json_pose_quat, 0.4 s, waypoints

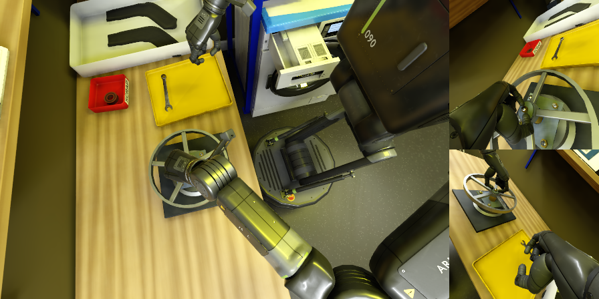R 385 -253 190, 0 0 -100, 91 42 0, 13, tips 17 27 106, 18 67 108, 6 44 74, -10 40 66, -21 39 60. L 519 51 120, 6 -5 -100, -76 64 -8, 10, tips 19 -29 106, 18 -63 109, 7 -45 63, -10 -42 56, -22 -42 51. Base. Camera 412 222 710, -2 -31 -95, -97 23 -6
{"right": {"position": [0.385, -0.253, 0.190], "rotation": [0.002, -0.539, -0.842, 0.000], "gripper": 0.013, "thumb": [0.017, 0.027, 0.106], "index": [0.018, 0.067, 0.108], "middle": [0.006, 0.044, 0.074], "ring": [-0.010, 0.040, 0.066], "little": [-0.021, 0.039, 0.060]}, "left": {"position": [0.519, 0.051, 0.120], "rotation": [0.016, -0.422, 0.906, -0.037], "gripper": 0.010, "thumb": [0.019, -0.029, 0.106], "index": [0.018, -0.063, 0.109], "middle": [0.007, -0.045, 0.063], "ring": [-0.010, -0.042, 0.056], "little": [-0.022, -0.042, 0.051]}, "base": [0.000, 0.000, 0.000]}

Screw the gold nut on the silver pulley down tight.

{"right": {"little": [-0.021, 0.039, 0.059]}, "left": {"position": [0.518, 0.050, 0.133], "gripper": 0.026, "thumb": [0.018, -0.016, 0.107], "index": [0.017, -0.075, 0.108], "middle": [0.007, -0.044, 0.069], "ring": [-0.010, -0.041, 0.060], "little": [-0.022, -0.041, 0.054]}}
